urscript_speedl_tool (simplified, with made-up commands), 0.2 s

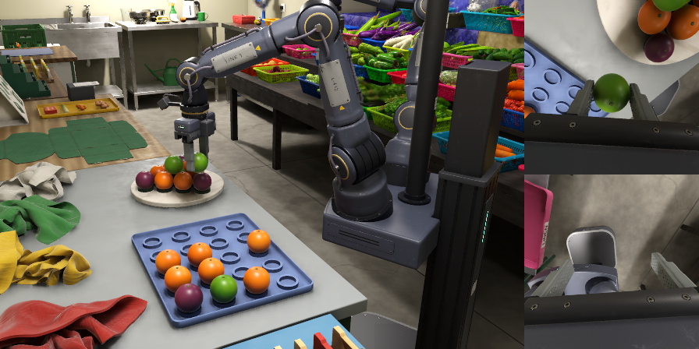R 220 257 1729, 0 100 0, 58 0 81, 110. L -161 449 1209, 0 100 0, 48 0 88, 48. Base. Camera 586, 0 37 93, 100 0 0

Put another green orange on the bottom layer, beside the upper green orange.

right: speedl(in_tool([0.000, 0.000, 0.000, 0.00, 0.00, 0.00]), a=5)
right: rq_move(0)
left: speedl(in_tool([0.209, 0.116, -0.034, 0.00, -0.01, 0.11]), a=5)
left: rq_move(152)
set_base([0.000, 0.000, 0.00])
